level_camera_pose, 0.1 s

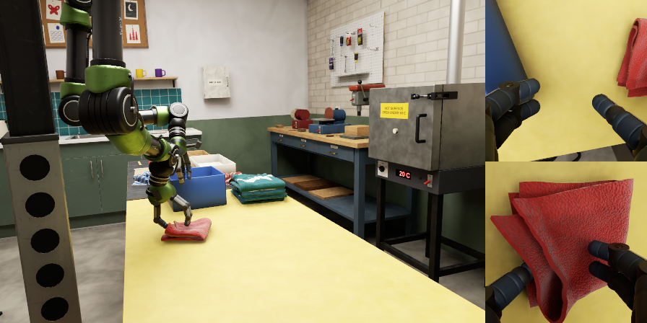R -223 388 1109, 41 91 -2, 91 -41 -8, 44, tips 0 -31 145, 12 30 147, -12 30 146. L -226 275 1290, 10 100 3, -5 3 -100, 52, tips 0 35 146, 12 -34 147, -12 -34 146. Base. Camera 1227, -1 17 99, 100 4 0
R444597527541591498591459492044t500500500i500500500m500500500 L443569573510600503495503400052t500500500i500500500m500500500 B500500500

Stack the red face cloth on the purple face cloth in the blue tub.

R442597527540591498591460492044t500499500m500501500 L444569573510600503495503400052
